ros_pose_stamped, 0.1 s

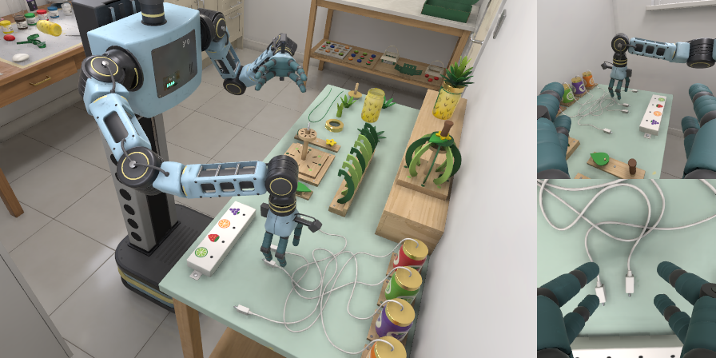R 608 -278 80, 11 0 -99, -3 -100 0, 53, tips 19 -33 131, 19 36 131, -19 36 131, -19 -36 131. L 407 95 299, 38 -92 -7, -92 -38 -6, 112, tips 19 66 131, 19 -66 131, -19 -66 131, -19 66 131. Base. Camera 783 -818 794, -29 69 -66, 89 44 7
right_pose: {position: {x: 0.6082, y: -0.2783, z: 0.0802}, orientation: {x: -0.998, y: 0.015, z: -0.056, w: 0.000}}
right_gripper: {position: 0.0531}
right_thumb: {thumb_x: 0.0186, thumb_y: -0.0329, thumb_z: 0.1313}
right_index: {index_x: 0.0186, index_y: 0.0364, index_z: 0.1314}
right_middle: {middle_x: -0.0186, middle_y: 0.0364, middle_z: 0.1314}
right_ring: {ring_x: -0.0186, ring_y: -0.0364, ring_z: 0.1314}
left_pose: {position: {x: 0.4075, y: 0.0948, z: 0.2992}, orientation: {x: 0.596, y: -0.425, z: 0.577, w: 0.362}}
left_gripper: {position: 0.1117}
left_thumb: {thumb_x: 0.0186, thumb_y: 0.0661, thumb_z: 0.1310}
left_index: {index_x: 0.0186, index_y: -0.0662, index_z: 0.1310}
left_middle: {middle_x: -0.0186, middle_y: -0.0662, middle_z: 0.1310}
left_ring: {ring_x: -0.0186, ring_y: 0.0662, ring_z: 0.1310}
base: {forward: 0.0000, left: 0.0000, turn_left: 0.000}

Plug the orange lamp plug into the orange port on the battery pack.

right_pose: {position: {x: 0.6062, y: -0.2795, z: 0.0402}, orientation: {x: -1.000, y: 0.019, z: -0.008, w: -0.003}}
right_gripper: {position: 0.0381}
right_thumb: {thumb_x: 0.0186, thumb_y: -0.0279, thumb_z: 0.1313}
right_index: {index_x: 0.0186, index_y: 0.0264, index_z: 0.1314}
right_middle: {middle_x: -0.0186, middle_y: 0.0264, middle_z: 0.1314}
right_ring: {ring_x: -0.0186, ring_y: -0.0264, ring_z: 0.1314}
left_pose: {position: {x: 0.4076, y: 0.0950, z: 0.2991}, orientation: {x: 0.595, y: -0.426, z: 0.578, w: 0.362}}
base: {forward: 0.0000, left: -0.0002, turn_left: 0.000}
